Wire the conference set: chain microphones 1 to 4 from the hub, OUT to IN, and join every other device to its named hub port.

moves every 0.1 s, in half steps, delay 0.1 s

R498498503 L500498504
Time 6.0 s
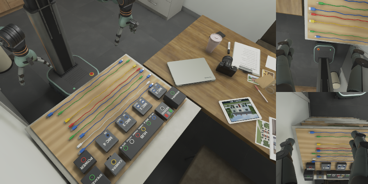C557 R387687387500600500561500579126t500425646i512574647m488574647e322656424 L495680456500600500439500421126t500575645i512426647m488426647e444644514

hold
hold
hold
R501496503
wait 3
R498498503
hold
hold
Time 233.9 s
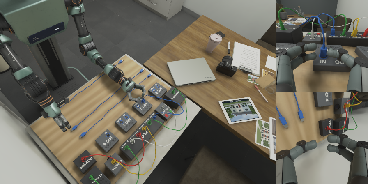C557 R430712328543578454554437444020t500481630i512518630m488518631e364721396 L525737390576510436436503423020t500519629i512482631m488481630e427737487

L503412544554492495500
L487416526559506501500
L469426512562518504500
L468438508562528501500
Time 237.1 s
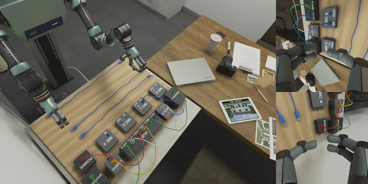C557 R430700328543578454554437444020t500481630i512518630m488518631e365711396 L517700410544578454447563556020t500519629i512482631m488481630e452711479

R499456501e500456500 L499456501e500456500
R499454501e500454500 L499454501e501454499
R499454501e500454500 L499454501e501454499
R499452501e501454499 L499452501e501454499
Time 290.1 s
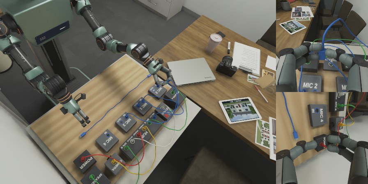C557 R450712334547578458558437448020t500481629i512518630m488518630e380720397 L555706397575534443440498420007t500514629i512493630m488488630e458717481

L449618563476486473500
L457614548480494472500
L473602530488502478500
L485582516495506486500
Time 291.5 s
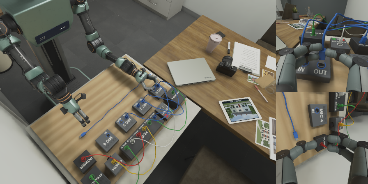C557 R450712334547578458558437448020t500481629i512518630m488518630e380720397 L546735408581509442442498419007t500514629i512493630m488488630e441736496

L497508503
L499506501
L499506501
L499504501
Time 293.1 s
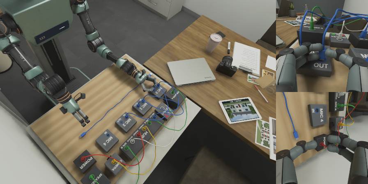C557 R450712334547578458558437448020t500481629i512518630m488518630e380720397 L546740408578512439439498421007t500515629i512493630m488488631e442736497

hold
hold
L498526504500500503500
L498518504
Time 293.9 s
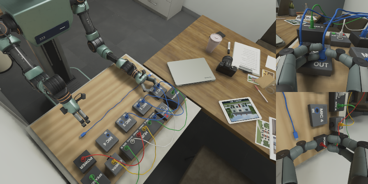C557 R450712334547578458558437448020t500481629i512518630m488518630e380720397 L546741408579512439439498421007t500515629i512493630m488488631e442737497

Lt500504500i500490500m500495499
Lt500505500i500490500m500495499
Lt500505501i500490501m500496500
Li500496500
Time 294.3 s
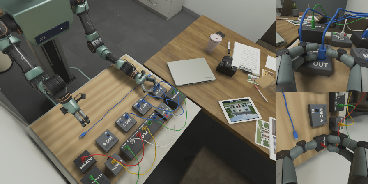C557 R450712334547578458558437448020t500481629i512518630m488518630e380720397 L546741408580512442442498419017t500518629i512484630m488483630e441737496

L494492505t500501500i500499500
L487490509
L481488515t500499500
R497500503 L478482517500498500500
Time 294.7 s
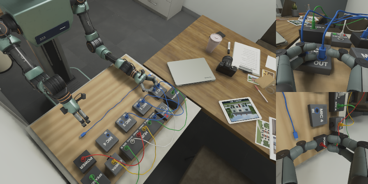C557 R450712334547578458558437448020t500481629i512518630m488518630e380720397 L544740409580512442442498419021t500520629i512481630m488482630e439737497

R493512501501500504500 L476460522511494503500
R489526499505502509500 L476440527525490507500
R483538499508502515500 L480436529542490510500
R483542499509502516500t500498500i500502500m500502500 L486448529555496512500t500502500i500499500m500498500
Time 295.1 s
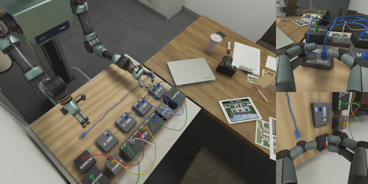C557 R449716334543581460560441446020t500481629i512518630m488518630e379721398 L540732414583521447445506416020t500519630i512481630m488482630e435739497

R486542499512504519500 L493460531563504513500
R486540499513504520500 L496474531567512514500m500499500
R487536501515502522500 L499482531567518514500i500499500
R489534499515502522500 L500488530567524514500
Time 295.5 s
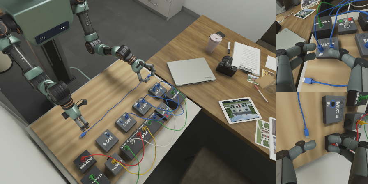C557 R445726334529590467567457440024t500479629i512520630m488520631e380719396 L538725420576552461439539431023t500521630i512481630m488480631e442733490

R492532500515502522500 L500496530563528516500
R493530501515502522500 L499500528562530517500
R493530501515502522500 L499504528560534518500
R494526500513502520500 L499508528556536520500
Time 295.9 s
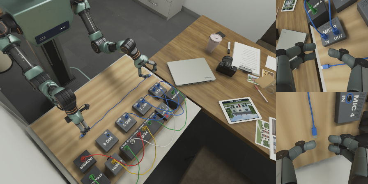C557 R444733334514596477571474435024t500479629i512520630m488520631e383714394 L538726426562574474422553467024t500521630i512480631m488480631e452726486

R494526500512500519500 L500512530553540519500
R497522500509500516500 L500516530551544521500
R497520500508500515500 L499520528548546523500
R496516501508500512500 L497524527544546527500
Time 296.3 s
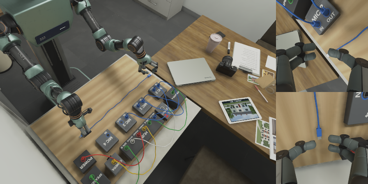C557 R443737333503599483573487433024t500479629i512520630m488520631e386711393 L538729432546588486412547506024t500521630i512480631m488480631e459720485

R496514501507500510500 L497530527541548530500
R496514501505500509500 L499534525538548530500
R499512501505498509500 L499534523531546528500
R499510501504498507500 L499534517526542528500
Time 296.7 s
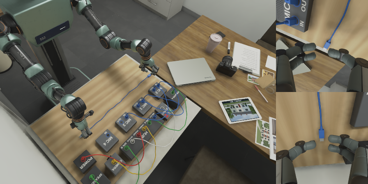C557 R442741333495599488574495433024t500479629i512520630m488520631e388707391 L537736437524597501414521546024t500521630i512480631m488480631e467712484

R499510501503500506500 L498532513517534525500
R499508501501500504500 L498526507512526519500
R497504500 L498514504507514510500
hold
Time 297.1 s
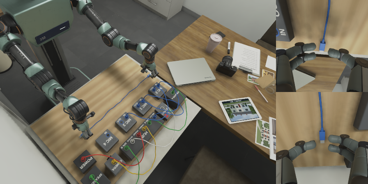C557 R442743333491599490575500433024t500479629i512520630m488520631e389704391 L537743439509599509425501566024t500521630i512480631m488480631e471705483

hold
hold
R503522506501504499500 L503522506500508500500
R507542507503506500500 L507544510500516500500
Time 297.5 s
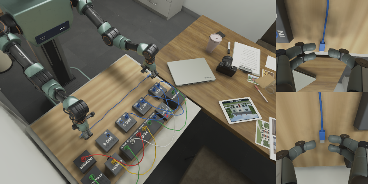C557 R442743333491599490575500433024t500479629i512520630m488520631e389704391 L537743439509599510425500566024t500521630i512480631m488480631e472704482

R505542506 L504546510500512500500
R503526503500502500500t500503500i500497500m500497500 L501528504t500497500i500503500m500503500
R499514501t500504499i500498499m500498499 L497514503t500496499i500502499m500503499
R497510503t500504500i500497500m500497500 L497508503t500497500i500503500m500503500
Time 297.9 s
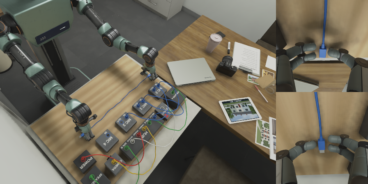C557 R443752334491599491573501431020t500481629i512519630m488519630e389705391 L538752440509599509430500572020t500519629i512482630m488482630e471707484

R499504501t500504500i500496500m500495500 L499504501t500496500i500505500m500505500
R499502501i500496501 L499502501
Rt500498500i500496501m500495500 Lt500497500i500504500m500505500
Ri500496501m500495500 Lt500502500i500504500m500505500
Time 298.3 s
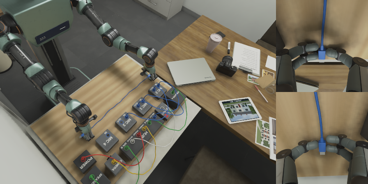C557 R444752334491599491573500431014t500484629i512516630m488515631e389705391 L538752440509599509430500571013t500516629i512485630m488486630e471707484

Ri500496500m500501500 Li500504501m500499500
Ri500495500m500502500 Li500504501m500499500
Li500504501
Ri500496501 Li500505501
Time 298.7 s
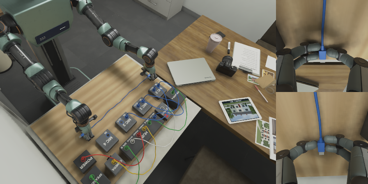C557 R444752334491599491573500431014t500481629i512511630m488514631e389705391 L538752440509599509430500571013t500518629i512489630m488486631e471707484

Ri500496501 Li500505500
Ri500496501 Li500505500
Ri500495500 Lt500496499i500501499m500503499
Rt500504499i500499499m500498499 Lt500491496i500504497m500506497
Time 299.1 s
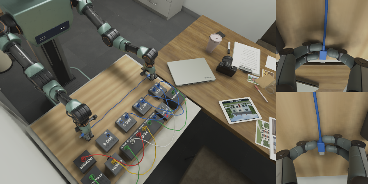C557 R444752334491599491573500431013t500481629i512508630m488515631e389705391 L538752440509599509430500571012t500518630i512493630m488486631e471707484

Rt500509496i500496497m500494497 Lt500486493i500508495m500510495
Rt500513494i500493495m500491495 Lt500487493i500510495m500510495
Rt500512493i500491495m500490495
R497500503t500512494 Lt500488493
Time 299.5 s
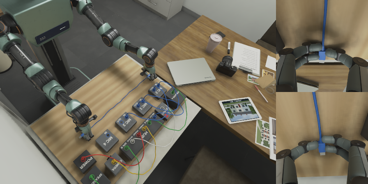C557 R444752334491599491573501431008t500485628i512507629m488513629e389705391 L538752440509599509430500571007t500515629i512492630m488488630e471707484

Lm500510495
Ri500490496
R497496503i500490495m500490495 L499496501
R498480504 L497478500
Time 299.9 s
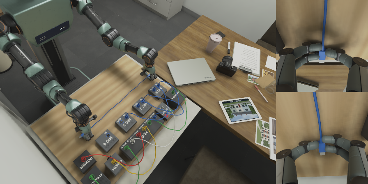C557 R444752334491599491573501431007t500486629i512507630m488513630e389705391 L538752440509599509430500571007t500515629i512492630m488488630e471707484

R501458504499504499500t500510494i500491495m500491496 L496454498499498499500
R504436504493514490500t500508496i500492497m500493497 L493432493489486491500
R505426506490526480500 L491426490481470482500
R510424508486538470500 L491424487474456478500
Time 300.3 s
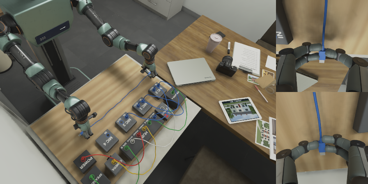C557 R444744335494599489568496427007t500485629i512507630m488513630e389705392 L538743439513599505426506567007t500515629i512493630m488488630e471707484

R513426505483546464500t500509495m500492497 L492426483467450476500
R517434504482550460500t500510495 L494432478461448476500
R518438502485550457500t500509495 L497438476459450478500
R520442498489548456500 L500442473457452482500
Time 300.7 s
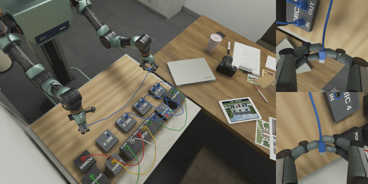C557 R448730335515596476537472411007t500485629i512507631m488513631e387711394 L537729435530595490411532533007t500515629i512493630m488488630e467713486

R523442493491546454500 L501442469453452484500
R527446489494544452500 L503446465450454486500
R532446487495544450500 L507448461447456489500
R535448482498542448500 L512448454445458493500
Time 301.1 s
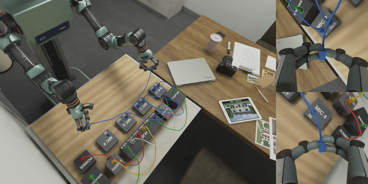C557 R454718333536586463496462408007t500485629i512507631m488512631e385715397 L538717428547584472412546490007t500515629i512493630m488488630e464716486

R539450478498538448500t500510495i500491495m500491496 L515452448445460496500
R545450467500538443500m500492496 L523452439441462497500
R556450460501536442500 L529452431439466499500
R566450448504532442500 L538452420439470501500
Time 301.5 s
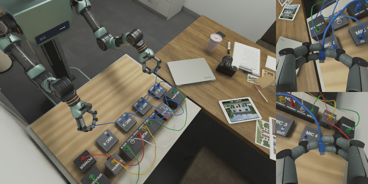C557 R463708327553569451458471414007t500485629i512507631m488512631e385716398 L543707416559568456421536449007t500515629i512493630m488488630e462717484

R575452440507528445500t500512493i500490494m500490495 L544454409439474504500
R575460431505522452500t500513493i500489494 L550458406446480503500
R568470435502516463500t500513492m500489494 L548468413457488504500
R556476446501510475500 L542474427470492503500
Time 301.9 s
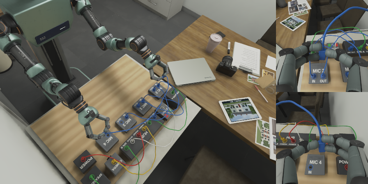C557 R479699314564550442436493423007t500486629i512507631m488512631e388710394 L552699397566550444431510428007t500515629i512493630m488488630e463711478

R540482461501506483500 L531482445480496502500
R519490480 L515490472
Rt500512493i500490494m500490495
Rt500510495i500491496m500492496
